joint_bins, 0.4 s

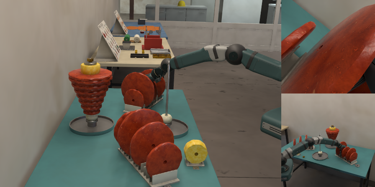R joints -28 65 47 20 -5, 776 390 82, 19 4 -98, 84 52 18, 93, tips 15 -7 125, 21 101 126, 4 101 126. Torso joints 474. Base. Camera -697 1335 665, 80 -51 -31, -53 -85 2

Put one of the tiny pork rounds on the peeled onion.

128 134 127 123 128 218 128 128 128 129 129 128 128 126 128 128 128 128 128
